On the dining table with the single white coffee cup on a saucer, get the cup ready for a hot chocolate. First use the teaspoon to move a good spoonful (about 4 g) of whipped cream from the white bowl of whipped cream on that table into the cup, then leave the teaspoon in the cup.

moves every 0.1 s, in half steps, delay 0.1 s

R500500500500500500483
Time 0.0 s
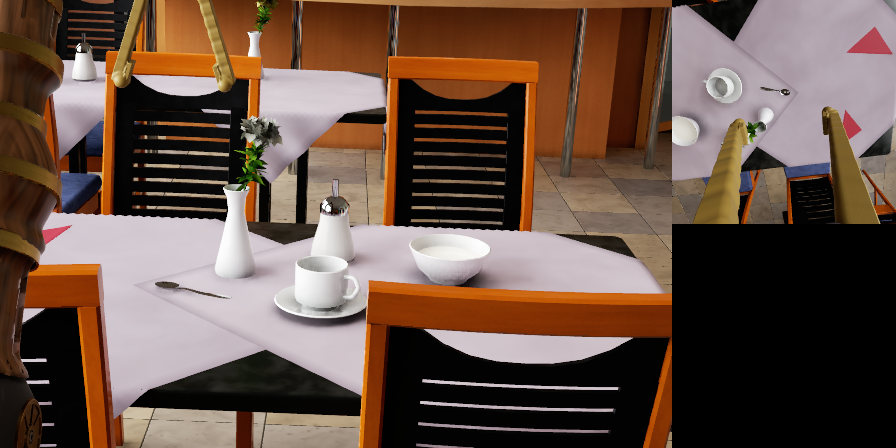C517 R439580688500600500400500501140

R499504496500498500500
R498512491500492500465
R498526483502486501500
R498540475504478501460
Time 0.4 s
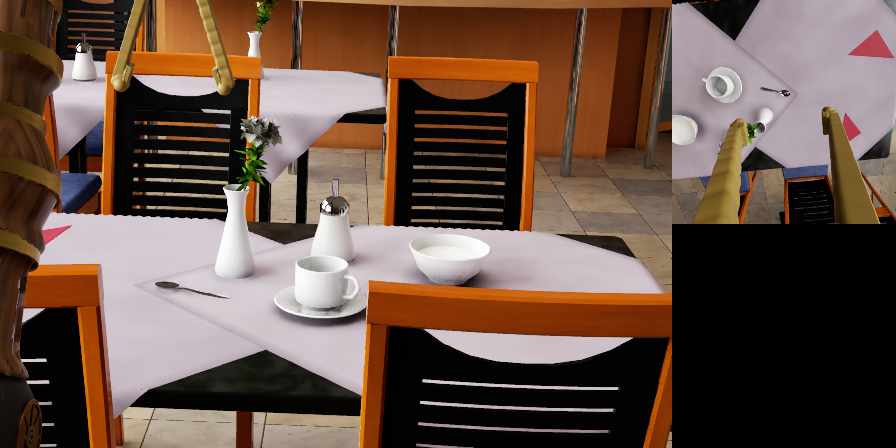C517 R439582687500600500400500497136

R500554467504472501460
R502564461504466501460
R504570462504462501460
R507572465506462502460
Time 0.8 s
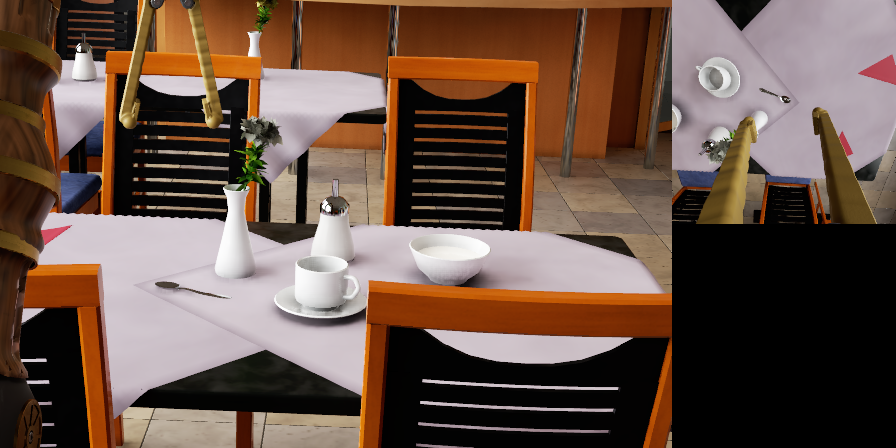C517 R439594679499600503403499475102

R510576470506462502460
R515576473504462501460
R518578478504462501462
R522578481503462503500
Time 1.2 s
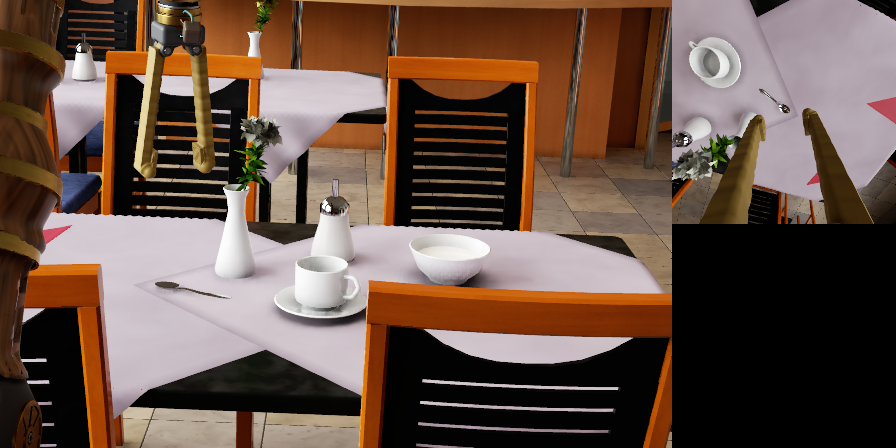C517 R442611673496600506414500449066

R522578487503462503500
R527576493503462503500
R527576499503462503500
R527578501503462503500
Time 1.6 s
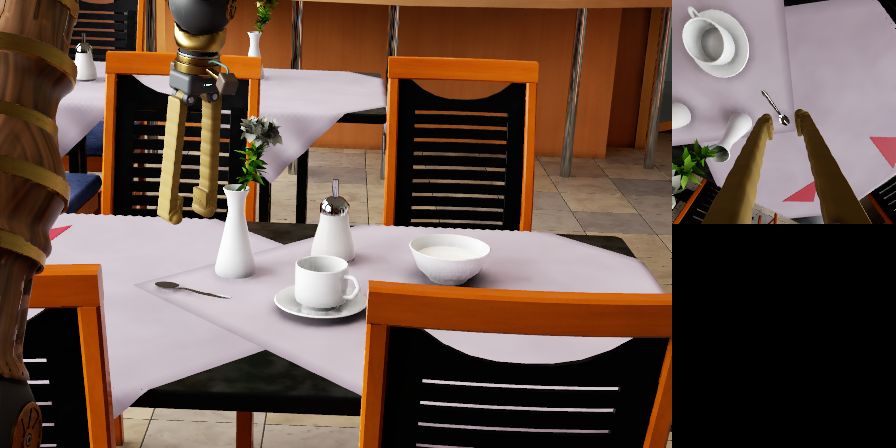C517 R447628671492599507432499426042

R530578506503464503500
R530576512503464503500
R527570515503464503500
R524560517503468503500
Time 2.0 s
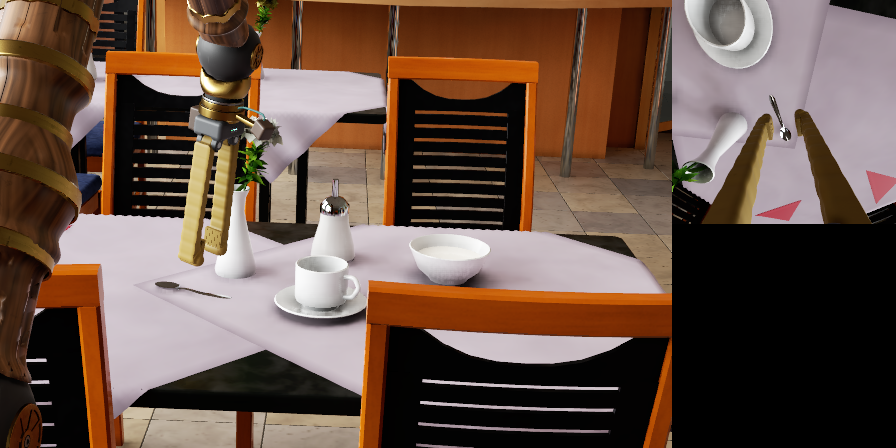C517 R453644673487599506455499411042

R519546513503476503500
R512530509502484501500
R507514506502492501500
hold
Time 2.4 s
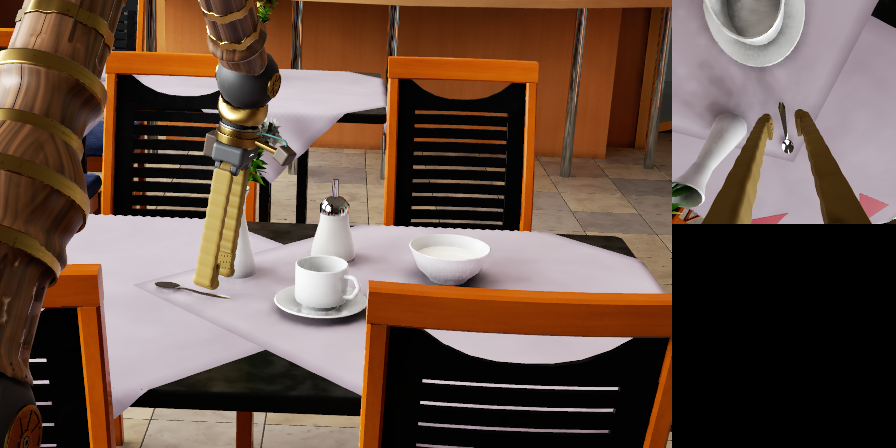C517 R457653675484599505470500405042

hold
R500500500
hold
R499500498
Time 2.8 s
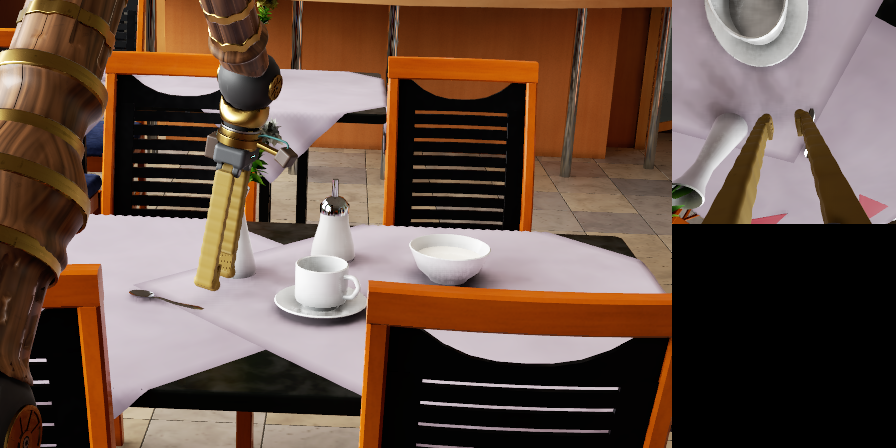C517 R457654676484599505470500405042

R491500487500502500500
R480500474500504500500
R468498458500508500500
R462498448500510500500
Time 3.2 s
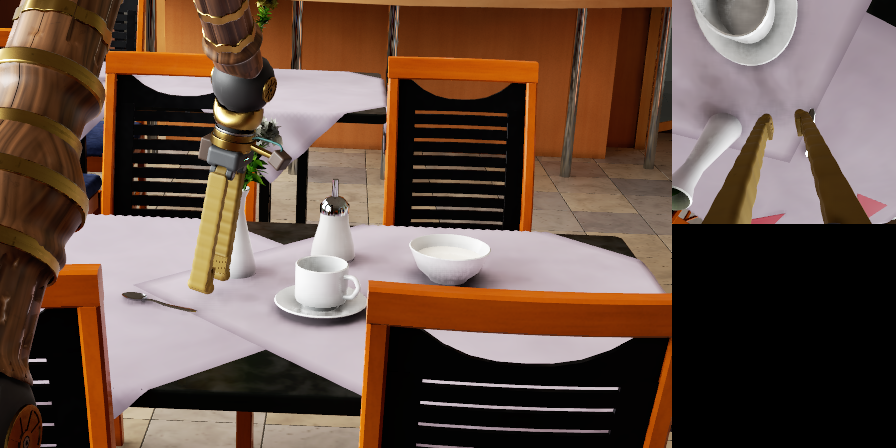C517 R453654670484599506467500406042

R466498456498508499500
R477500469498506499500
R488498484
hold
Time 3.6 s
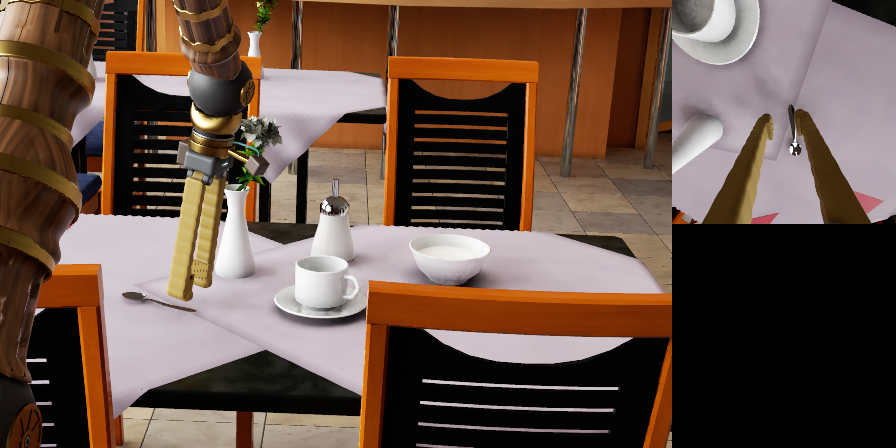C517 R448654663485599506463500407042

hold
R500500500500500500486
R495502495
R490506489
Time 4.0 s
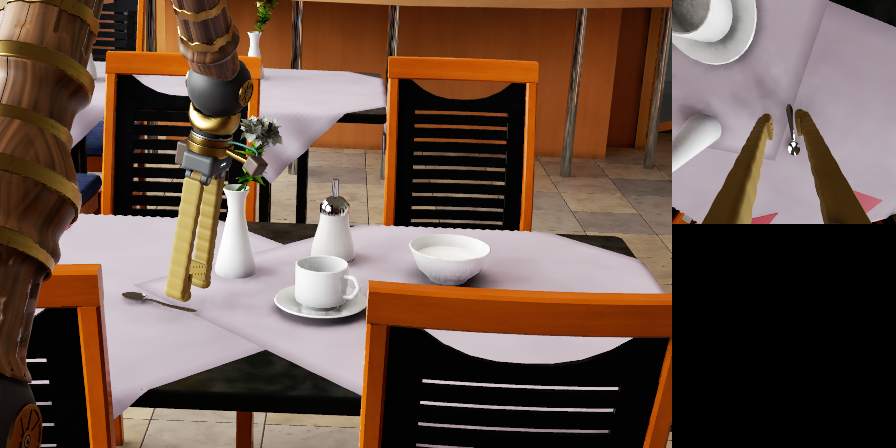C517 R447654663485599506463500407042

R489506487
R489506489
R492504492
hold
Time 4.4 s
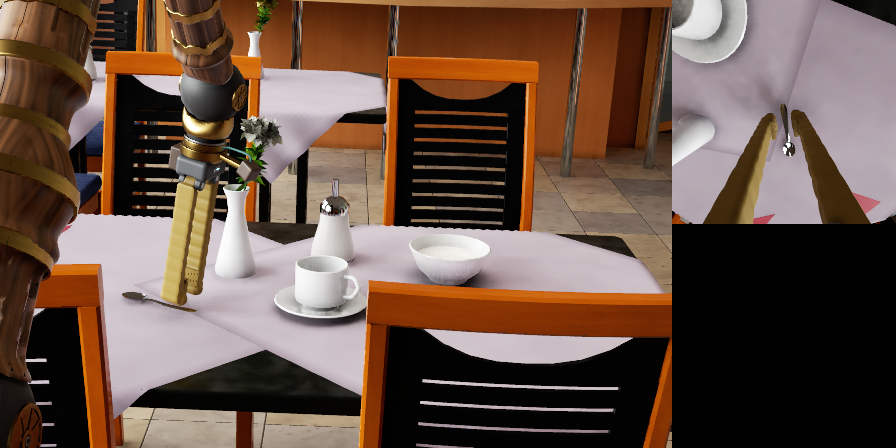C517 R445655661485599506463500407028

hold
hold
R500500500500502500487
R500504500
R500506500
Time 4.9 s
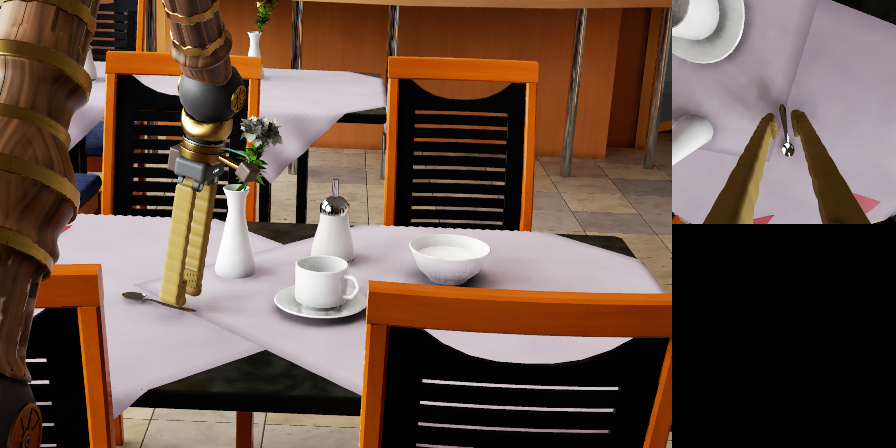C517 R445655660485599506462500408028

R500510500
R500510500
R500512500
R500510500
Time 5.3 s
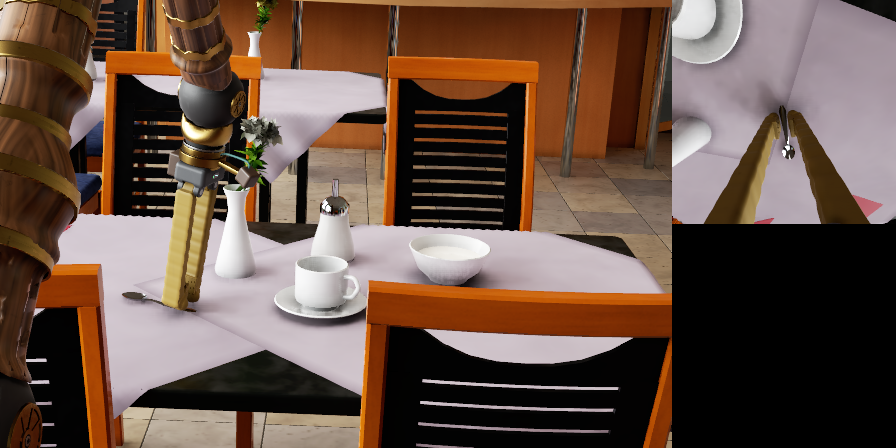C517 R445658660485599506462500408015

R500510500
R500510500
R500512500
R500500500
hold
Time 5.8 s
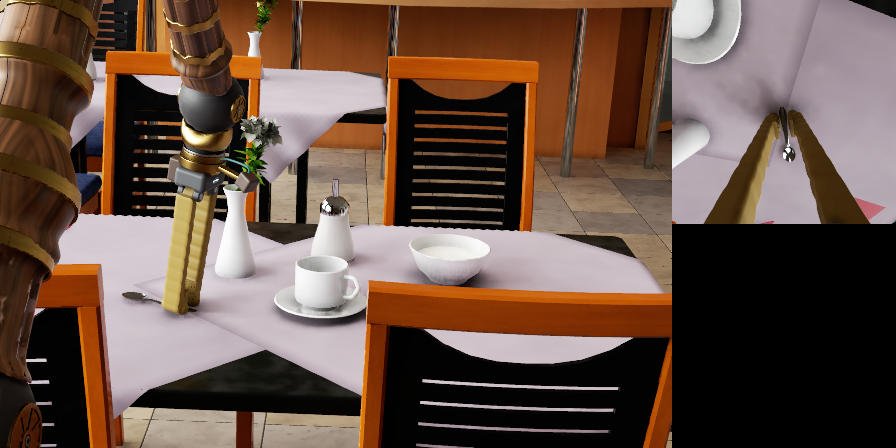C517 R445659660485599506462500408015

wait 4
R500506500
R500512500500500500493
R500512500500500500493
R500512500499500502493
hold
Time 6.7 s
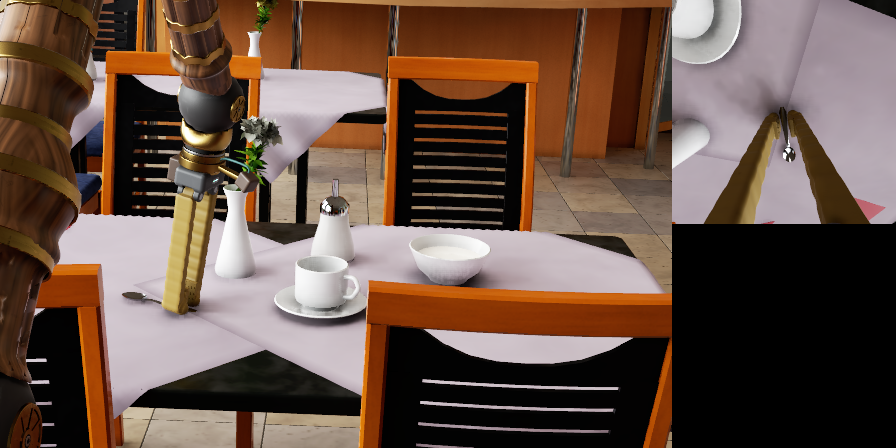C517 R445659660485599506462500408015

hold
hold
R499514498500500500491
hold
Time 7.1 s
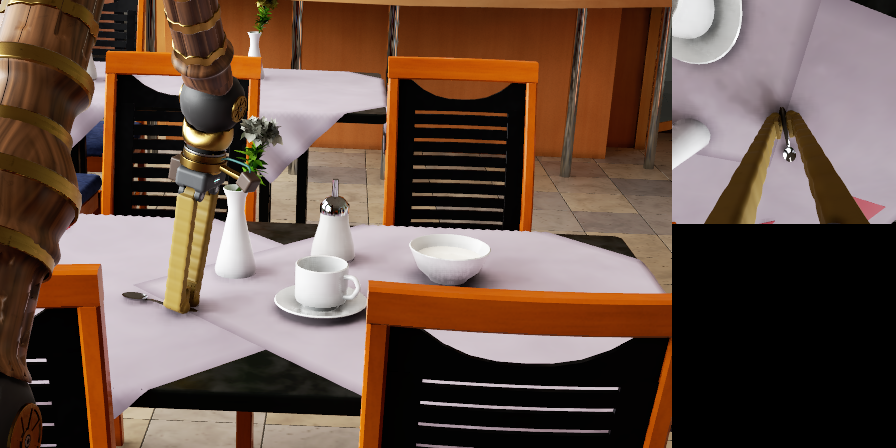C517 R445659661485599506462500408008

hold
hold
hold
hold
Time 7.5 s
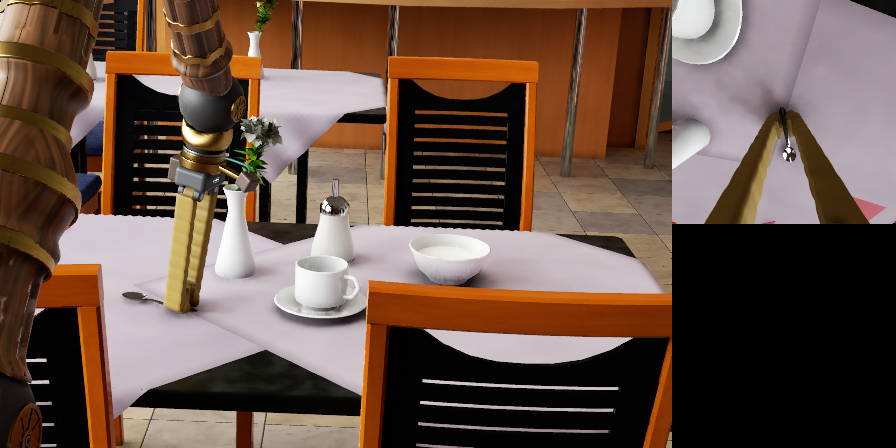C517 R445659661485599506462500408007

R499504498
R499496498
R499490498
R500482500
R508476502
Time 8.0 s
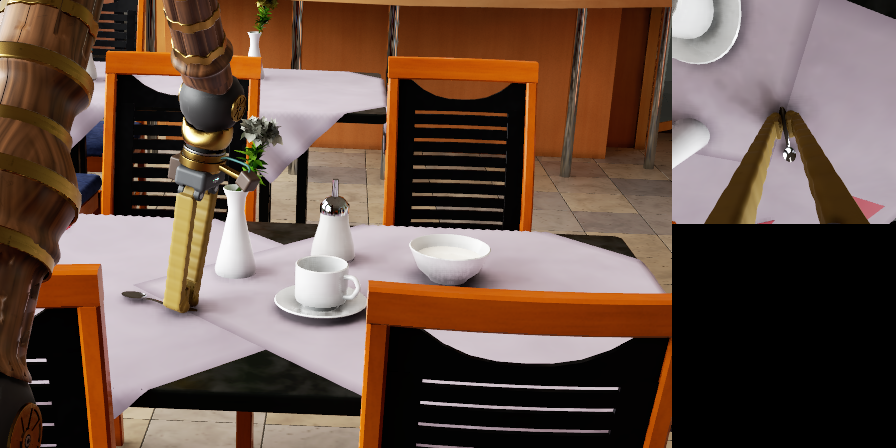C517 R445658660485599506462500408007

R517472505500498500500
R533462509499498498500
R550452513497498495500
R567442520498496491500
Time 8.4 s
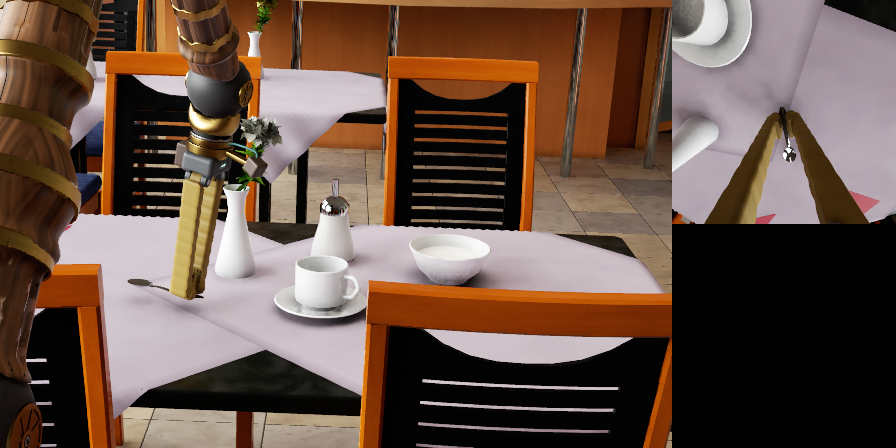C517 R449652661485599506463500407007

R579438523497496489500
R588440526495496488500
R594448527495494488500
R596454528497494487500
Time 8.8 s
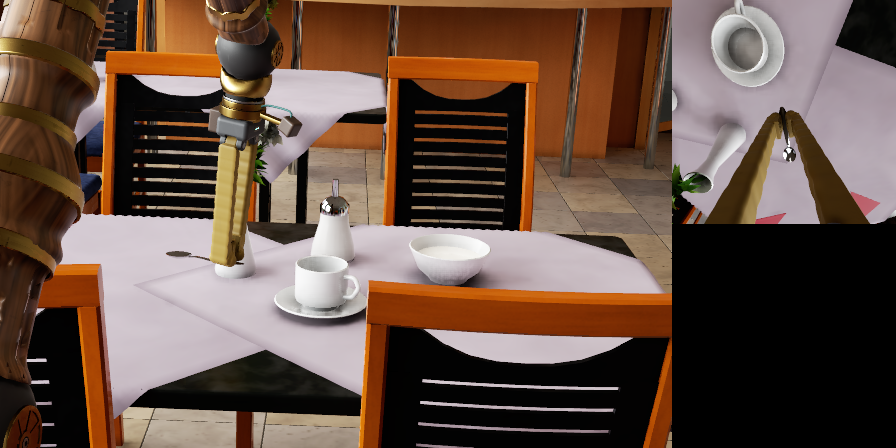C517 R465640666491600503465500406007

R598458528497496487500
R598460530495496486500
R599464531495494486500
R602468529497494487500
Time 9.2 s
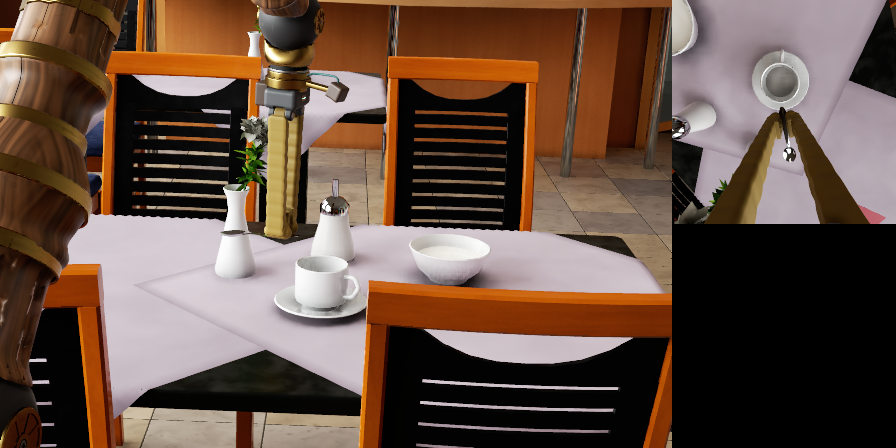C517 R486630673499600500469499405007

R602470529498494485500
R604472530498494485500
R601476531498494485500
R603480532497494487500
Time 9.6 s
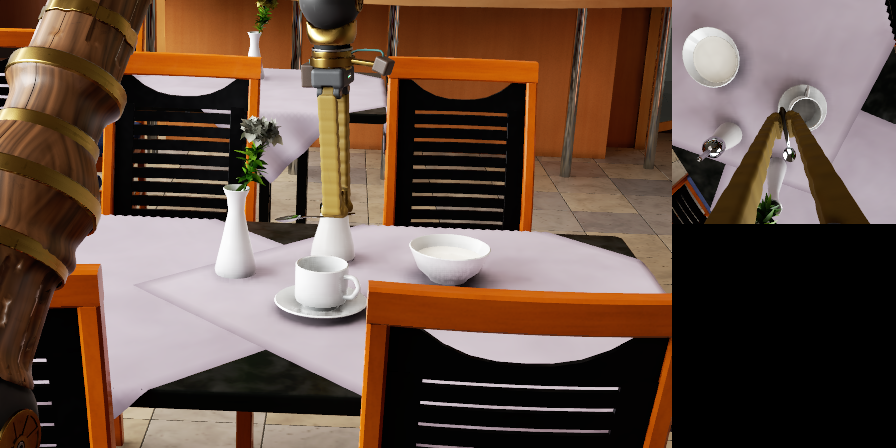C517 R508624679508600497473500404007

R604480530498494485500
R603486532498496485500
R605486532498496485500
R605494532498494485500
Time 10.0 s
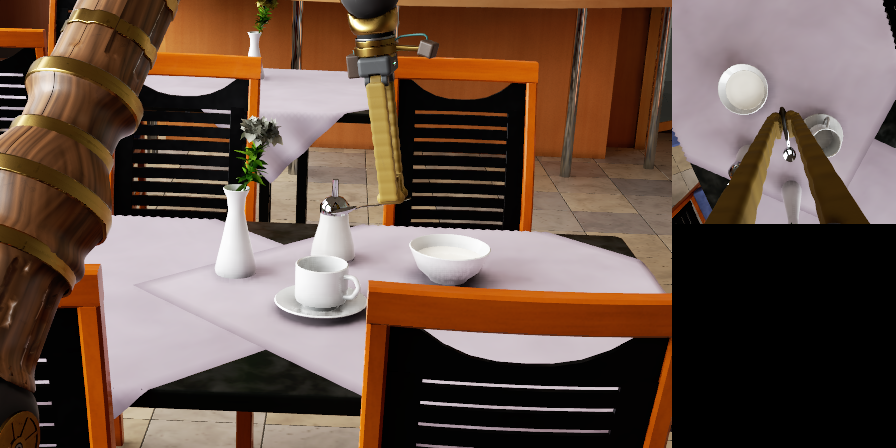C517 R530619686517598496477500403007

R605494532498492485500
R606502530498494485500
R606508530498494485500
R601516531500494484500
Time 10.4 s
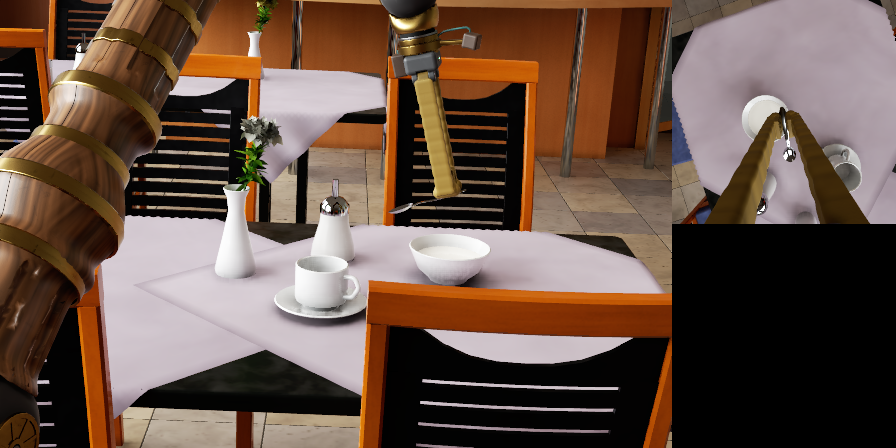C517 R553619693526596494481499402007

R599524531500494484500
R586530527500494485500
R570532525499494487500
R549526517501496490500
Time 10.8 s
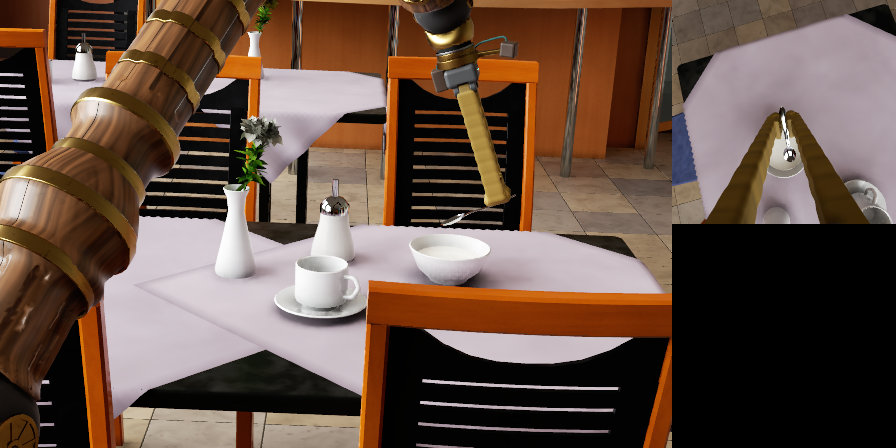C517 R575624700536593494485499401007

R530520510500498494500
R514508504501498496500
hold
hold
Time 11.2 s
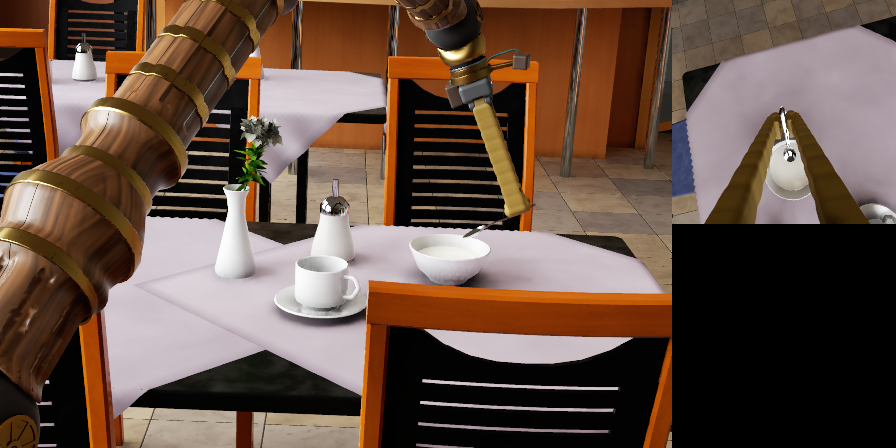C517 R581628702539592494487500401007

hold
R498506501
R493514502
R489526501
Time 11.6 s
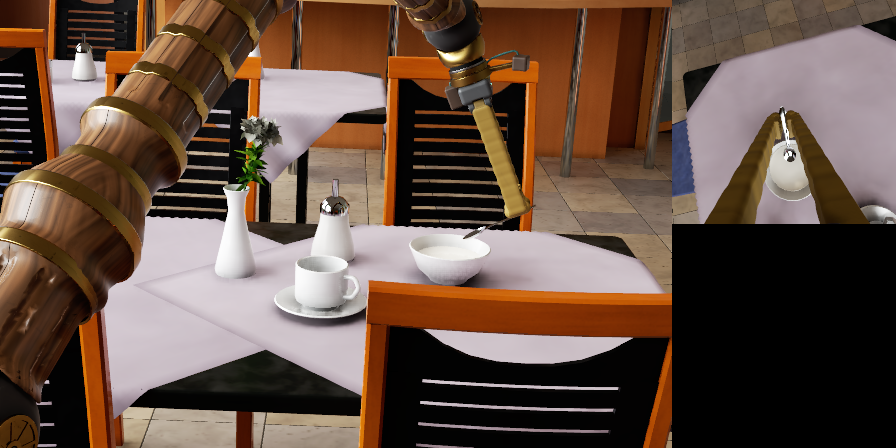C517 R581628702539592495487500401007

R485534500
R483536502
R483530502
R483524502
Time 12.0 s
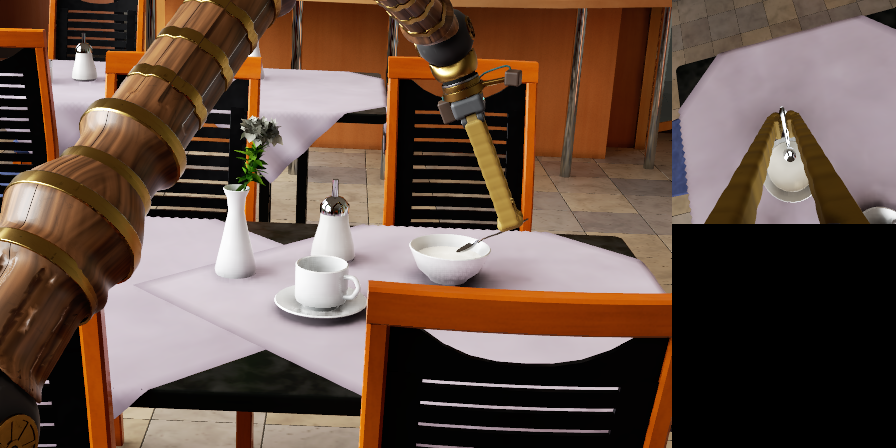C517 R578635703540592495487500401007

R482520504499500502500
R481518503
R483516502
R487510501501500502500
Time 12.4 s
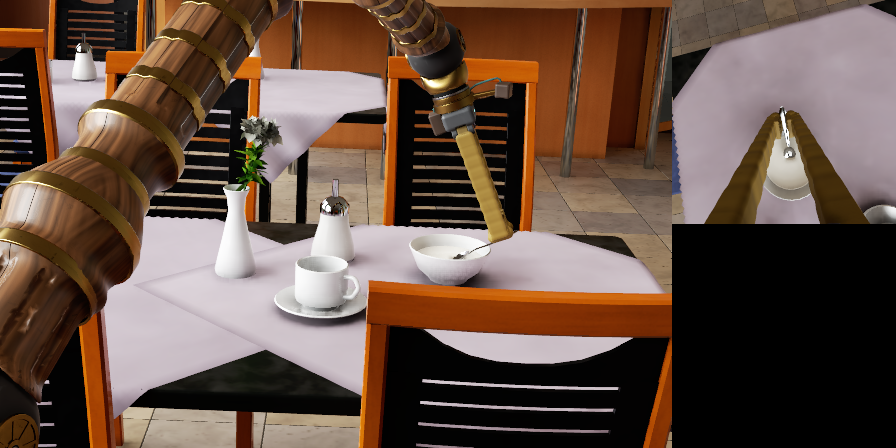C517 R574640703539592494487500401007

R493506502501500502517
R498502501
R498502499500500500500
hold
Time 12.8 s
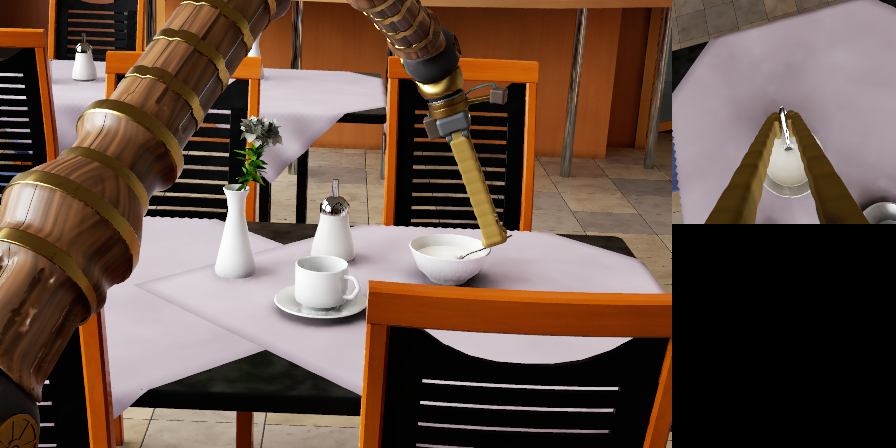C517 R572642704538592495487500401007

R500498500
hold
hold
hold
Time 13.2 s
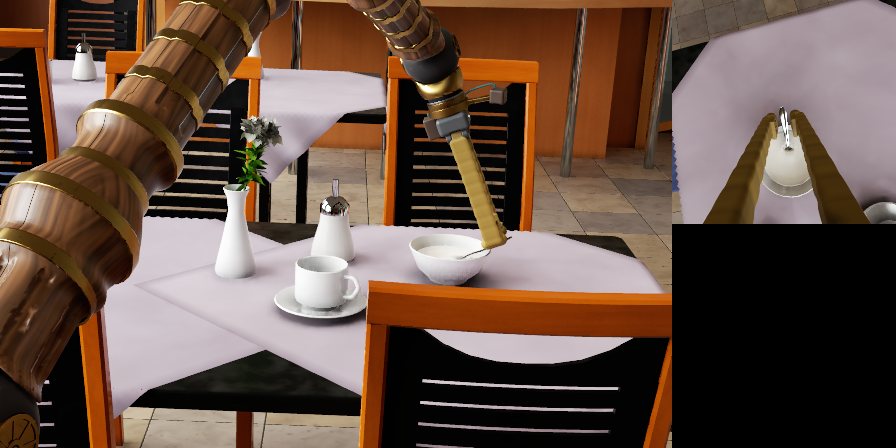C517 R572642703538592495487500401024

R500500500499500502500
R507500498501500511500
R513502497503500519500
R518502496503500526500
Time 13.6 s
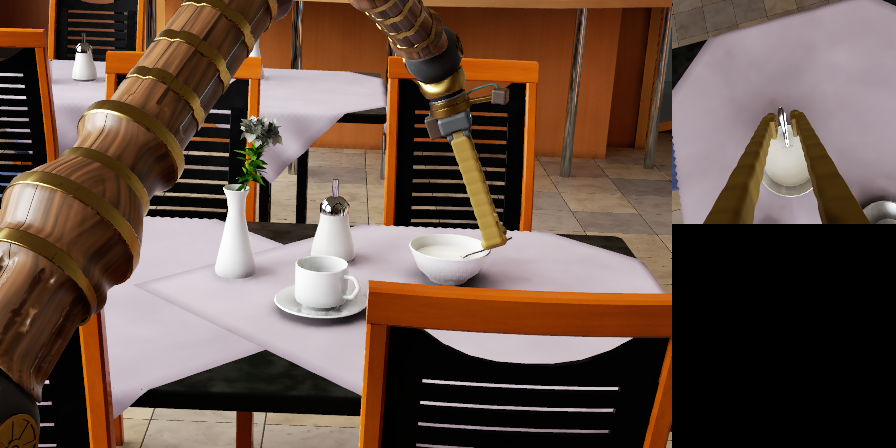C517 R574642703534594495487500401024

R515504498503500526500
R511502499504500518500
hold
hold
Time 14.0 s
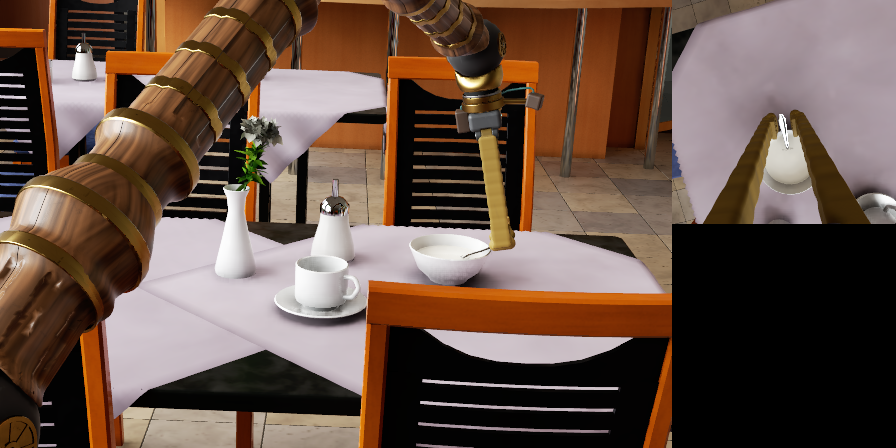C517 R576643703520598497487500401024

hold
R500500500500500500476
hold
hold
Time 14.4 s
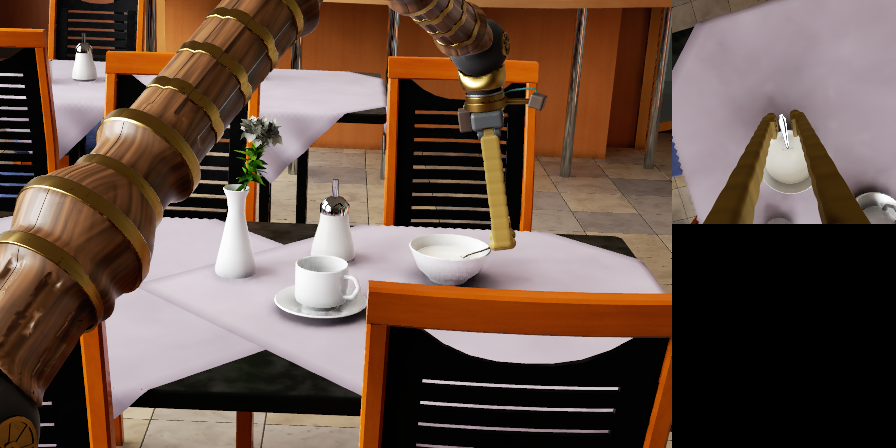C517 R576643703520598497487500401024

hold
hold
hold
hold
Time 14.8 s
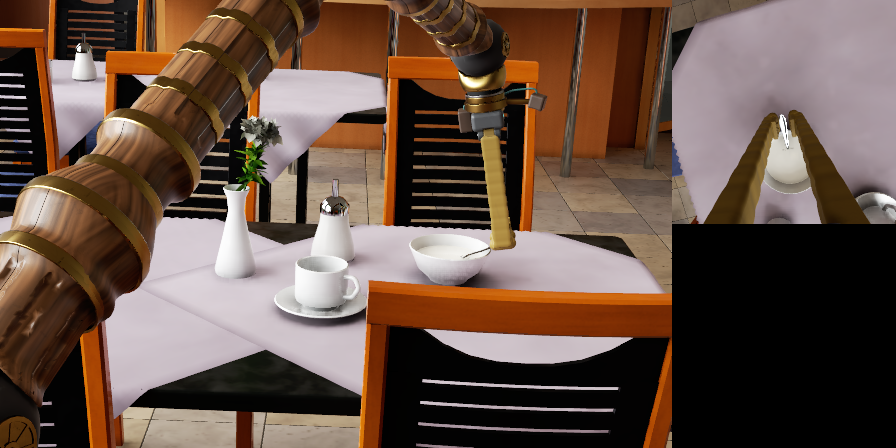C517 R576643703519598497487500401015

hold
hold
hold
R498498499
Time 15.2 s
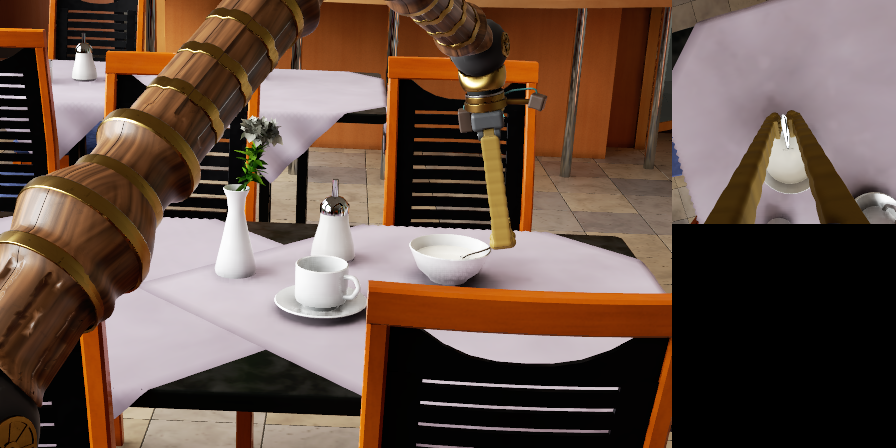C517 R576643703520598497487500401010

R494500500
R489500501501500502500
R483502502502500507500
R481504503501500513500
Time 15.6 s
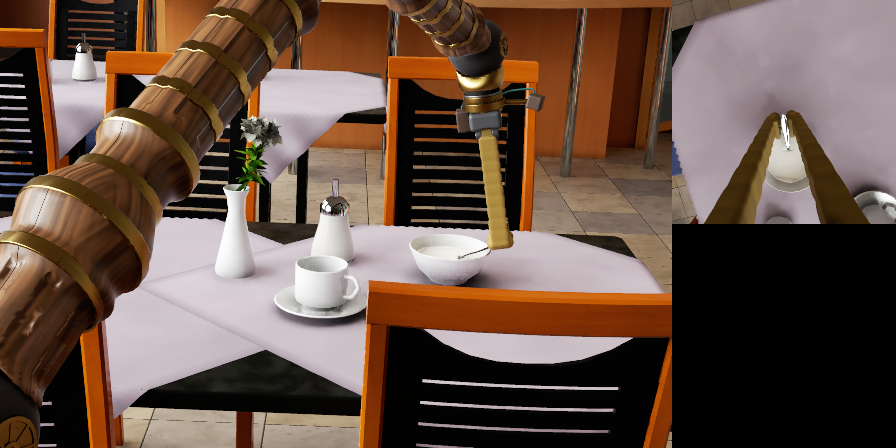C517 R575643703519598498487500401010

R481504503501500519500
R485504502503500526500
R489500501506500531500
R494500500505500535500
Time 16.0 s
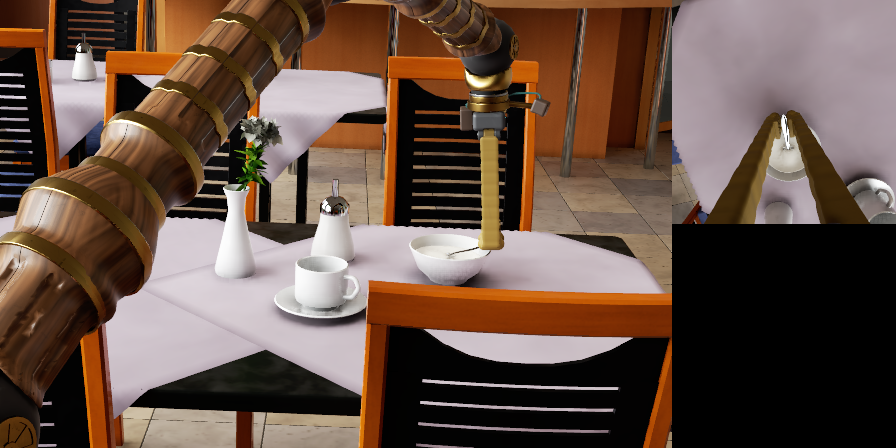C517 R571644704507600499487500401010

R496500501505500536500
R498500499505500536500
R504502499507500535500
R504502499506500533500
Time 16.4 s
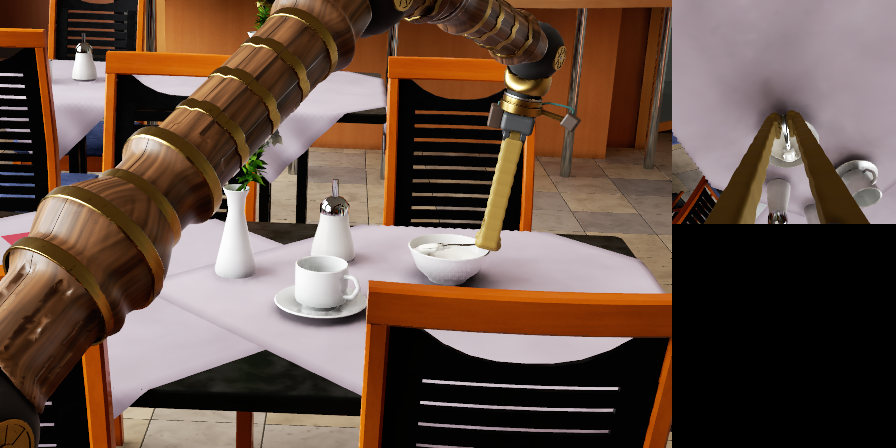C517 R570644704482598502487500401010

R504502499503500526500
R502502499502500517500
R504500499502500509500
hold
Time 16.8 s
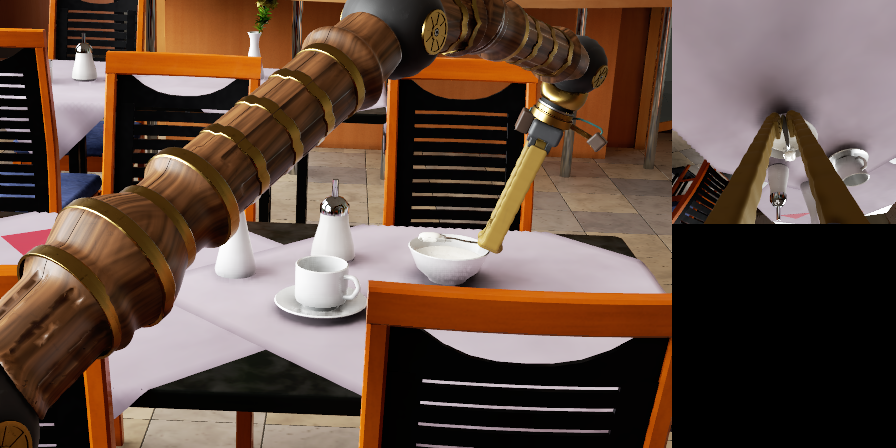C517 R571644704465593505487500401010

R500498500
hold
hold
hold
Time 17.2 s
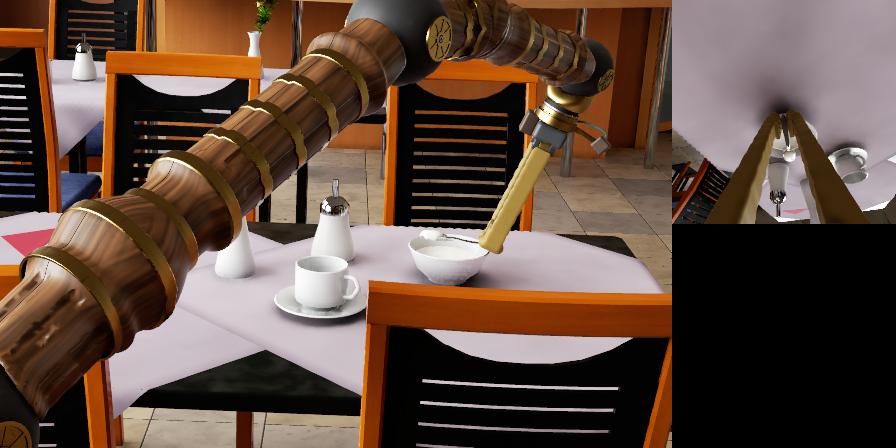C517 R571644704463593505487500401010

hold
hold
hold
R495494497
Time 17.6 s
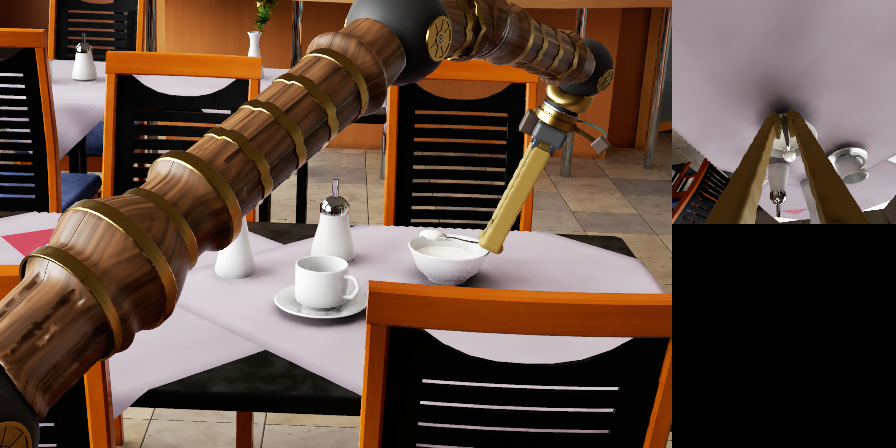C517 R571644704463593505487500401010

R489488493
R483482485
R477480479
R466474470
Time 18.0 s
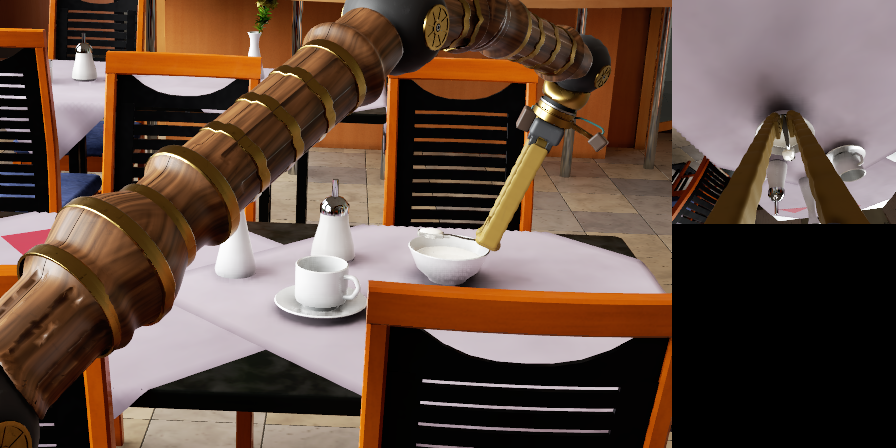C517 R569642702463593505487500401010

R456470463500498500500
R448470455
R443474452
R437482448498498501500
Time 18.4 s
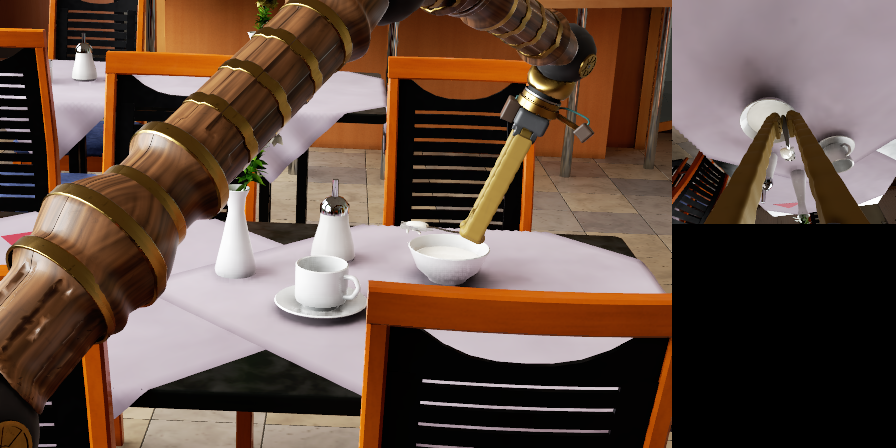C517 R560637694463593506488501401010

R436488446
R436496444
R436500444498498499500
R434504445
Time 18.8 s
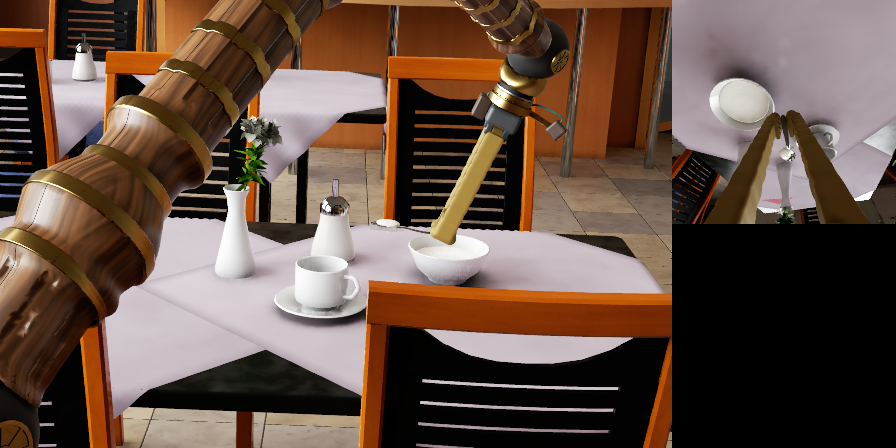C517 R547634683463593505488501401010

R436506446
R441510451499498502500
R448510455
R458510464498498501500
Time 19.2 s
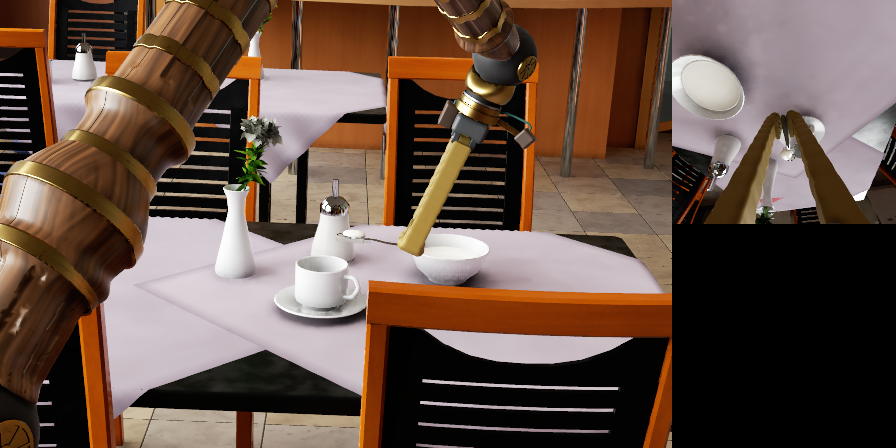C517 R533636671463593505489501401010

R466506470
R477506479
R485502488
R491502494
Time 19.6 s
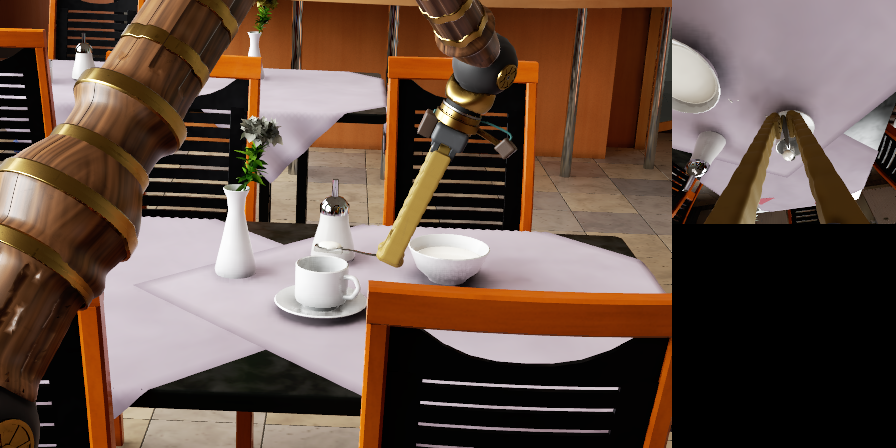C517 R526638665463593504490500401010

hold
hold
hold
hold
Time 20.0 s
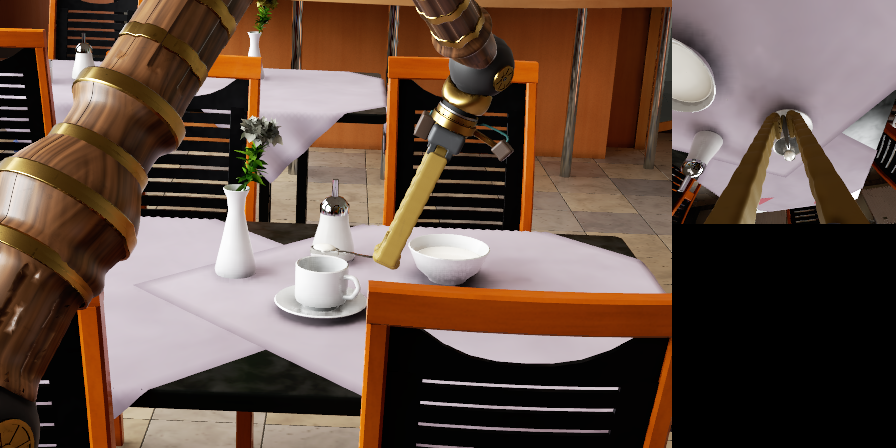C517 R525638664463593503490500401010

hold
hold
hold
hold
